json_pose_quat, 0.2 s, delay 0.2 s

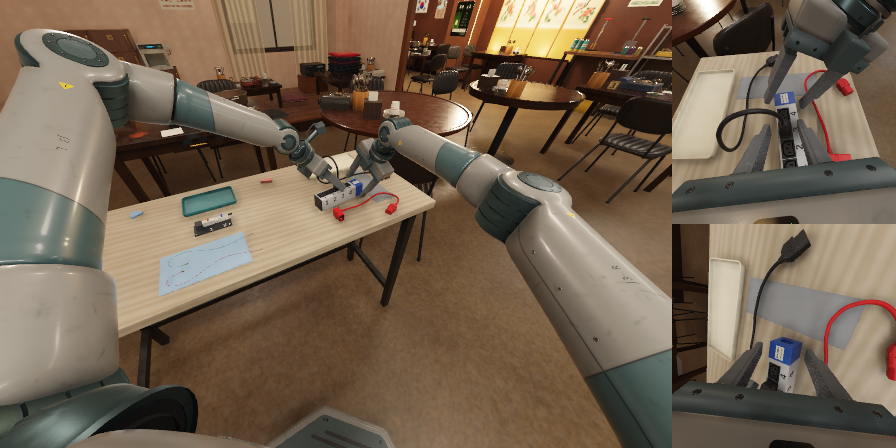R 827 148 39, 28 42 -86, -54 -67 -50, 78. L 775 208 66, 50 -41 -76, -63 -78 0, 49. Camera 137 25 485, 71 21 -68, 28 -96 0
{"right": {"position": [0.827, 0.148, 0.039], "rotation": [0.251, -0.913, 0.316, -0.068], "gripper": 0.078}, "left": {"position": [0.775, 0.208, 0.066], "rotation": [0.116, 0.886, -0.310, 0.325], "gripper": 0.049}}

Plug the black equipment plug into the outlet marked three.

{"right": {"position": [0.817, 0.133, 0.102], "rotation": [0.250, -0.913, 0.315, -0.067], "gripper": 0.091}, "left": {"position": [0.743, 0.233, 0.119], "rotation": [0.116, 0.885, -0.310, 0.326], "gripper": 0.067}}
